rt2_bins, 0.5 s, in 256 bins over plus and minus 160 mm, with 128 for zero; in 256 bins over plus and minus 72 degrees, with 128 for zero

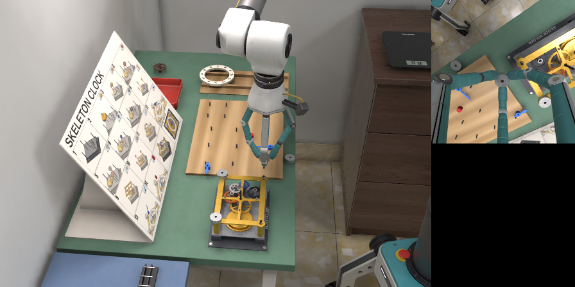R 531 -8 89, 0 0 -100, 97 22 0, 18, tips 0 -15 198, 11 7 199, -15 8 199. Base. Camera 770 931 946, -10 -76 -65, -99 15 -2

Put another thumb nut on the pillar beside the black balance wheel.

0 134 148 124 128 128 163 251 128 128 128 128 128 128 128 128 128 128 128 128
